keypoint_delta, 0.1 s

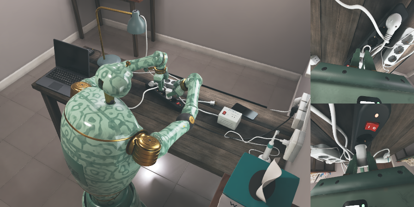R 72 1134 1259, -64 71 30, -41 1 -91, 26. L 20 1108 1284, 4 100 -3, 37 1 93, 14. Base. Camera 2029, -1 70 72, 100 2 0

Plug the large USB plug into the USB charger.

R500499500490501476511501524 L504500499495501486506501513 B500500500
